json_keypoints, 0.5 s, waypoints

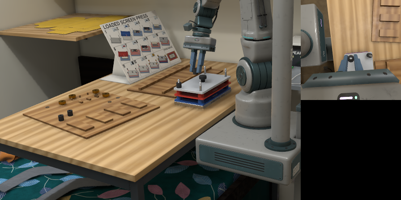R 344 -87 990, 2 35 -94, 100 -1 1, 18. Base. Camera -539 1342 1461, 58 -75 -33, -80 -59 -7
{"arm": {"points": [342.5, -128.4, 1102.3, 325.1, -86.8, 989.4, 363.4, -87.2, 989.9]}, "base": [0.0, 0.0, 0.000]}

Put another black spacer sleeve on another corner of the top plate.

{"arm": {"points": [330.1, -134.3, 1100.3, 318.8, -93.0, 987.8, 338.8, -92.1, 987.9]}, "base": [-0.2, 0.0, 0.000]}
